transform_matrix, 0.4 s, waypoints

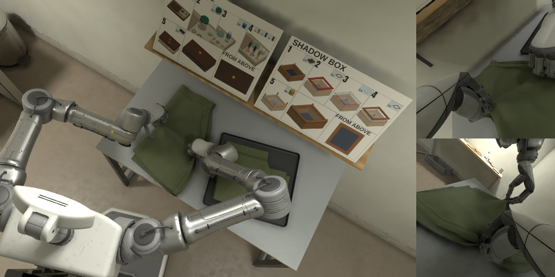R 509 -300 820, 8 3 -100, 33 94 5, 0, tips 18 48 131, 25 63 135, 6 64 134, -11 59 131. L 586 -113 887, 0 0 -100, -88 47 0, 0, tips 18 -49 132, 25 -62 136, 6 -61 135, -11 -55 131. Base. Camera 42 -335 2322, 34 0 -94, 22 -97 8
right matrix: -0.939 0.333 0.083 0.509 0.336 0.941 0.028 -0.300 -0.069 0.054 -0.996 0.820; gripper: 0.000; thumb: 0.018 0.048 0.131; index: 0.025 0.063 0.135; middle: 0.006 0.064 0.134; ring: -0.011 0.059 0.131
left matrix: -0.468 -0.884 0.001 0.586 -0.884 0.468 0.004 -0.113 -0.004 0.001 -1.000 0.887; gripper: 0.000; thumb: 0.018 -0.049 0.132; index: 0.025 -0.062 0.136; middle: 0.006 -0.061 0.135; ring: -0.011 -0.055 0.131
base: 0.000 0.000 0.000

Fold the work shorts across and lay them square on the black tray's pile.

right matrix: -0.940 0.332 0.083 0.508 0.336 0.941 0.039 -0.301 -0.065 0.064 -0.996 0.822; thumb: 0.020 0.070 0.121; index: 0.022 0.044 0.127; middle: 0.006 0.055 0.131; ring: -0.011 0.058 0.131
left matrix: -0.467 -0.884 0.001 0.587 -0.884 0.467 0.004 -0.112 -0.004 0.001 -1.000 0.888; thumb: 0.021 -0.074 0.119; index: 0.022 -0.042 0.127; middle: 0.006 -0.052 0.131
